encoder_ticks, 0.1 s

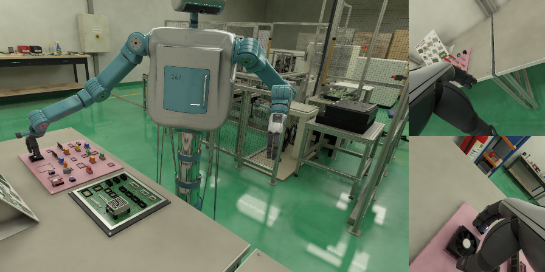R joints 9 41 12 47 0 -72 97, 241 -709 34, -1 -1 -100, -50 -87 1, 61, tips 15 9 124, 23 85 125, 6 85 125. L joints -44 37 33 144 41 -67 14, 256 376 229, 0 0 -100, -100 0 0, 96, tips 15 12 123, 21 -106 124, 4 -106 125. Torso joints 504. Base. Camera 1157 281 622, -91 -16 -38, -20 98 6
2147,2514,2181,2583,2051,1234,3152,61,15,9,124,23,85,125,6,85,125,1542,2470,2425,3683,2516,1283,2210,96,15,12,123,21,-106,124,4,-106,125,504,0,0,2048

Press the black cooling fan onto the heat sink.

2165,2509,2173,2547,2043,1254,3158,61,15,9,124,23,85,125,6,86,125,1542,2470,2424,3683,2516,1283,2211,96,15,12,123,21,-106,124,4,-106,125,504,0,0,2048
